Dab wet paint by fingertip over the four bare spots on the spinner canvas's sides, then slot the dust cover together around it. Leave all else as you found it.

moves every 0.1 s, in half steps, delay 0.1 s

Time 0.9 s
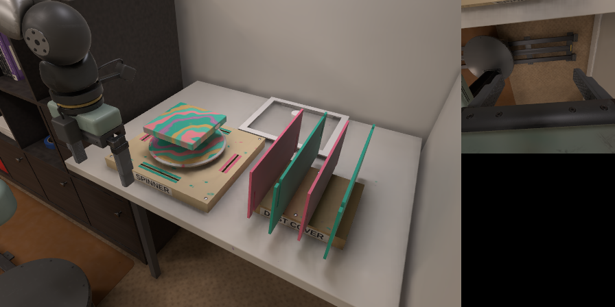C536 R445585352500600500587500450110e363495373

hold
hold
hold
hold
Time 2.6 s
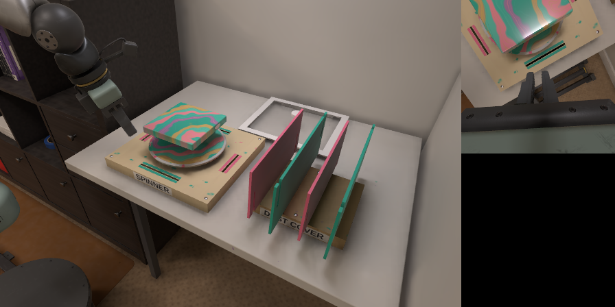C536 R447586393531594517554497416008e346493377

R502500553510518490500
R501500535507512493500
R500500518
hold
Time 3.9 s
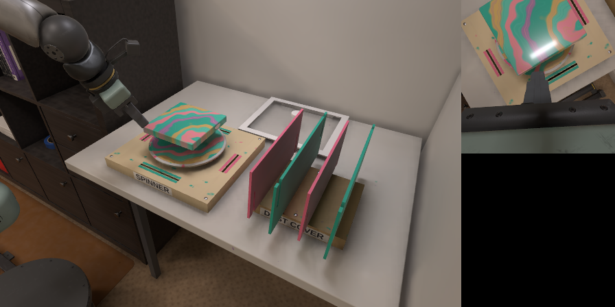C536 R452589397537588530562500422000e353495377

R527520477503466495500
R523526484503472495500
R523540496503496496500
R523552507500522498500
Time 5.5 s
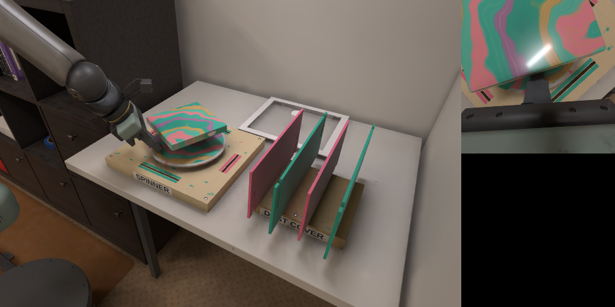C536 R454610407548586517533500406000e360497389

R492504541500528500500e484506558
R497504544500528500500e485510566
R501504545500530500500e485518578
R509504549500532500500e484526593
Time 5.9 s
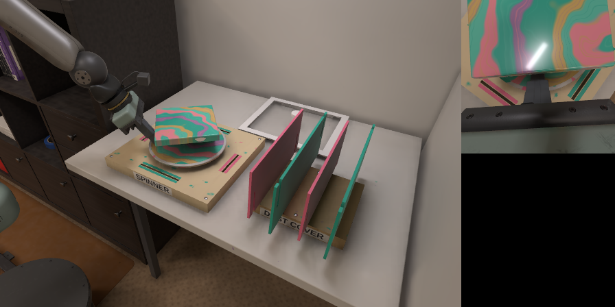C536 R452610415551586506512500401000e356499403

R513504547500532498500
R516504542500530498500
R514500533500524500500
R506490522500514500500
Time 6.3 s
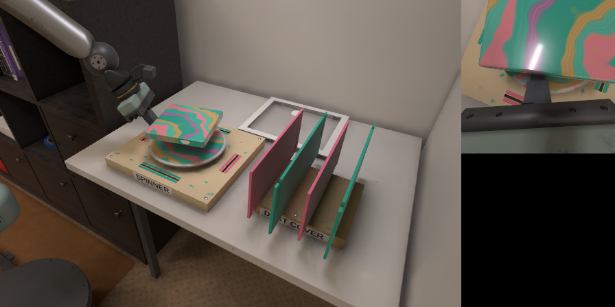C536 R455610425551586495489500401000e352506421

R493474513
R482452511500498500500
R474434509500492500500
R476418495500484500500
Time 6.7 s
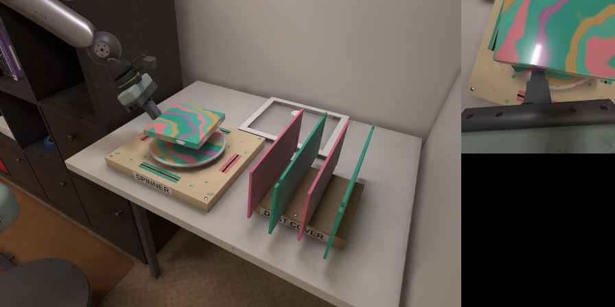C536 R452602428551586494487501401000e345503418

R482416480500476500500
R489442463499470504500
R492474449497466505500
R496490440497464505500
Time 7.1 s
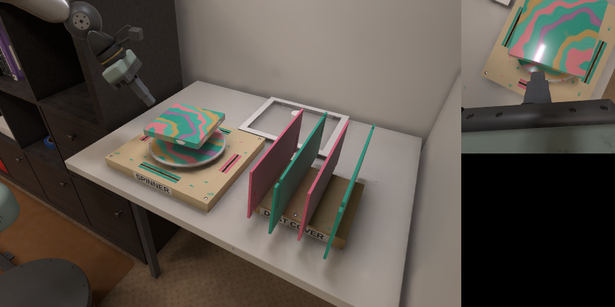C536 R449588423550587503506500400000e342495396

R494494438499464506500
R494494438499466506500
R493496442499468506500
R497496455499474506500
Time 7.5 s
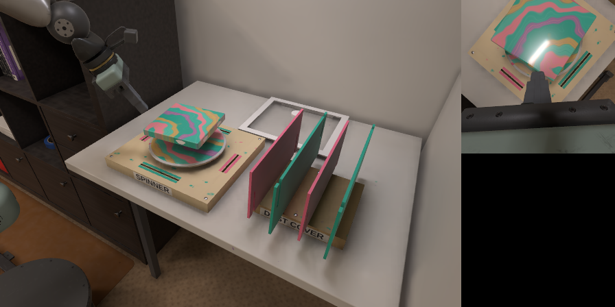C536 R447586409544589515532500405000e343493381

R498498469499482504500
R499498484500490502500
R499500494
hold
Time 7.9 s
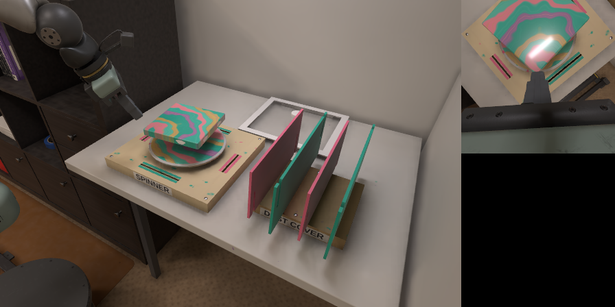C536 R447586403540590520543501410000e343493380

hold
R507504495500492500500
R512508490500484498500
R519510485500476498500
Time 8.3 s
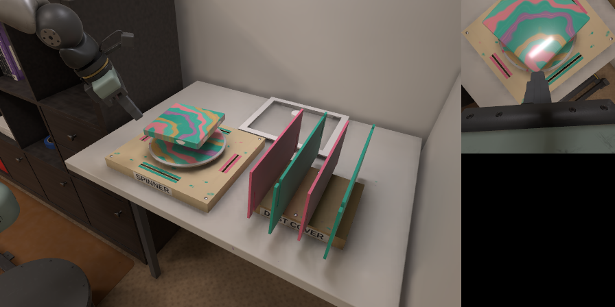C536 R448586402539590521547500412000e345494383

R522510480502468498500
R525514478502466498500
R525514478503466496500
R524512480503466496500
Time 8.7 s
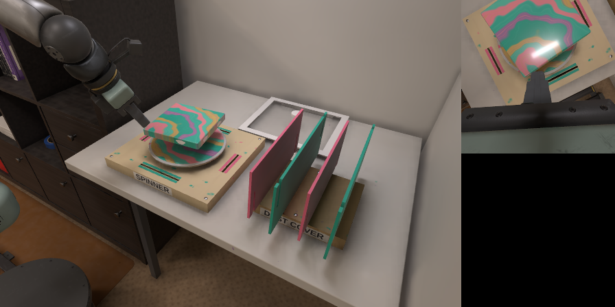C536 R453589398534589531566501425000e354496390

R525512478503464496500
R523514478503464496500
R523514478502466498500
R524514480502466498500
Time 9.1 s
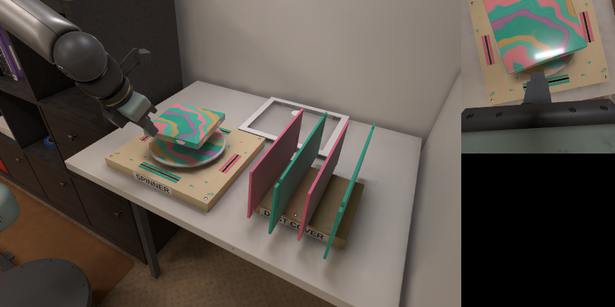C536 R458592393526587541583501445000e367501393

R527516485500470498500
R539526489500482498500
R550532496e562538516
R542526504
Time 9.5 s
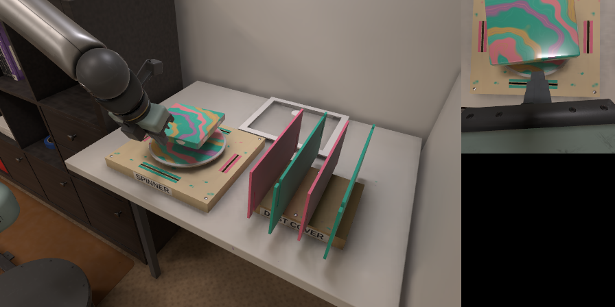C536 R465596390519587546592500461000e380508395

R524512513
R512502511
R505502507
hold
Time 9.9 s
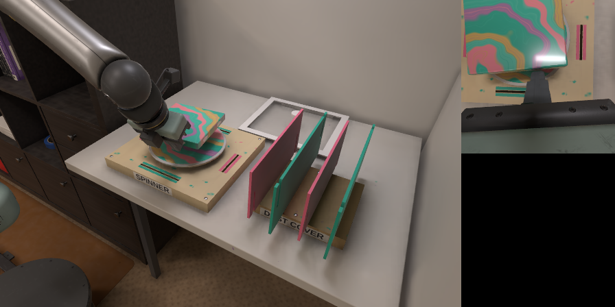C536 R471599392520587546592500461000e383510397

R500500502
R502498502
hold
R502500502
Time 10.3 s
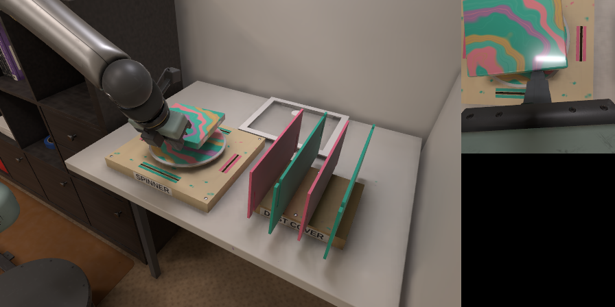C536 R471599393520587546592500460000e383510397

R501500504
hold
hold
hold
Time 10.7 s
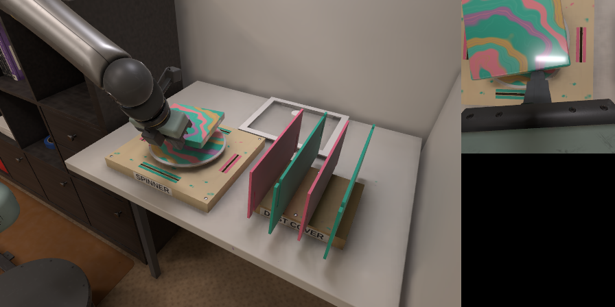C536 R471599393520587546592500461000e383510397

R492502488500502500500
R484504478500508500500
R478506488502518498500
R478512506502528498500
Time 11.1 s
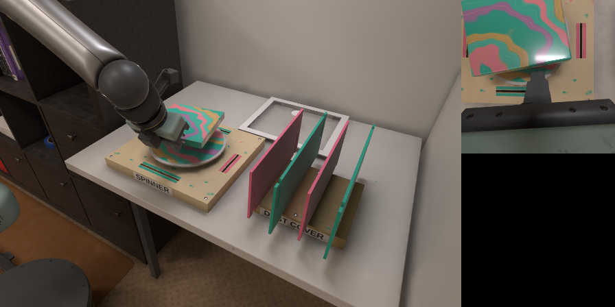C536 R469599391522586545590500456000e380508396

R484522517502534498500
R490532520500534500500
R497536518500526500500
R503534515500518500500
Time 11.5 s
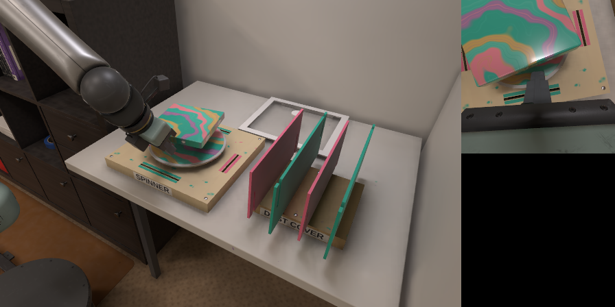C536 R465605394533586540577500436000e375506398

R502528511500512500500
R496520511500510500500e499504514
R484508511500514500500e481494513
R472504519500522500500
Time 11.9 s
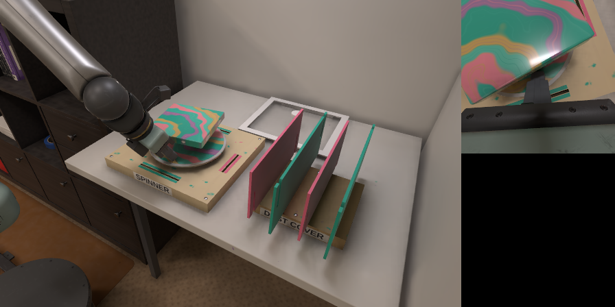C536 R465610396537586536570500429000e374506401

R464504528500530500500
R463504533500534500500
R466504538500536500500
R471504541500536502500
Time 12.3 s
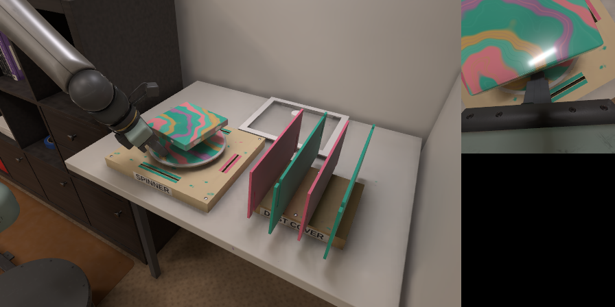C536 R458610402545585527552500414000e362501402

R477504544500536502500
R482504548500536500500
R490506551500536500500
R496506550500536500500
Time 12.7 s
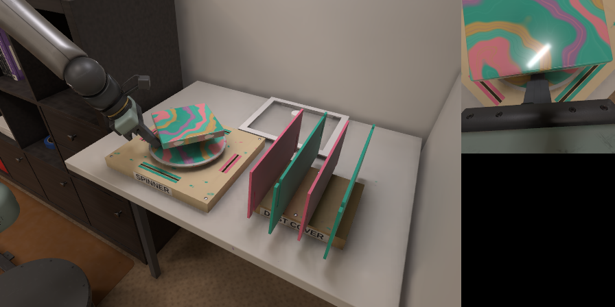C536 R453610411550586513526500404000e354502411

R504506552500536500500
R508504551500536500500
R513504545500534500500
R515502538500528500500e479570594
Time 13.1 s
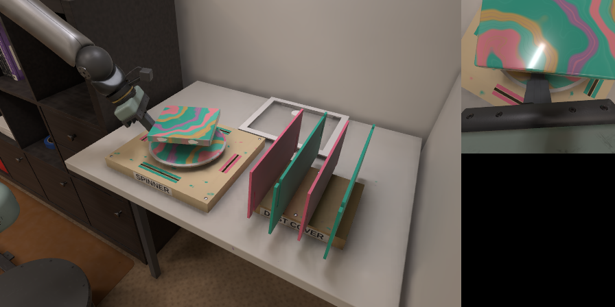C536 R453610422552586500499500400000e346514434

R509494526500518500500
R499484516500508500500
R486464509
R475446513500498500500
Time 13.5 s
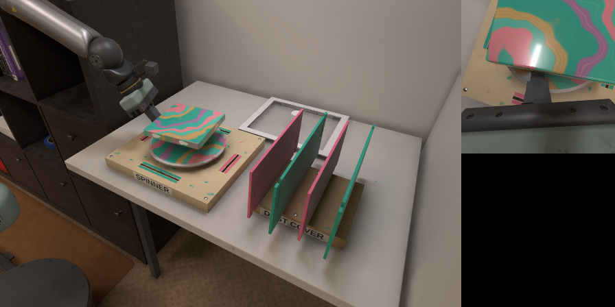C536 R454607427551586494488500401000e341520442

R475424503500488500500
R480414488500478500500e461452448
R486432469500472502500e484444427
R490460455499466506500e503440411
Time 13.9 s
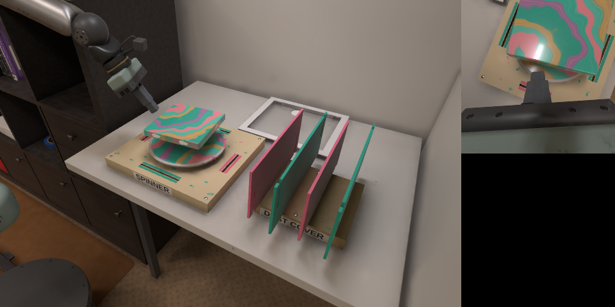C536 R449591426551586500499500400000e333510431

R496480440499464506500e520442400
R494490436499464506500e524448399
R494494436497466505500e526456401
R496496438496468507500e526468409
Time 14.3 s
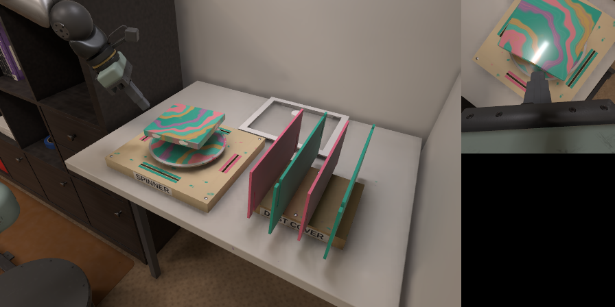C536 R447587413546588512526500403000e338499409

R498496451499474506500e520480429
R499496465499482504500
R497498483500490502500
hold
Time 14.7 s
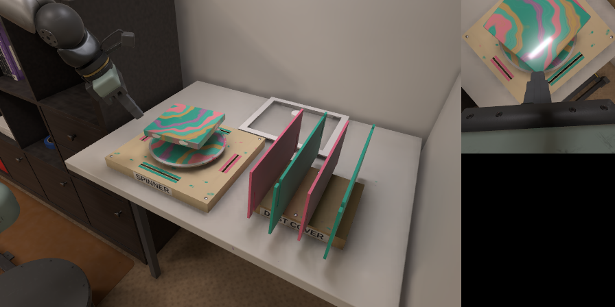C536 R447586404540590519543500410000e341496397

hold
hold
R499504506500508500500
R496508511500518498500
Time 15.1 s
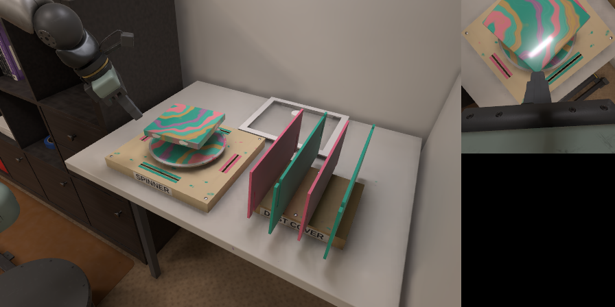C536 R447586403540590519543500409000e341496398

R494510519501524496500
R494512521501528496500
R493516523501532496500
R493516525501532496500
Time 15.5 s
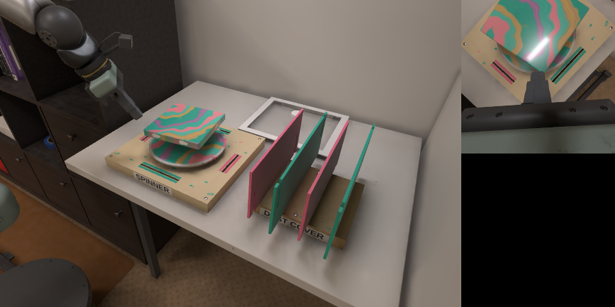C536 R446589407545589511524500403000e337499411

R491516525501532496500
R491516523501532496500
R494516521501532496500
R498518522500530498500
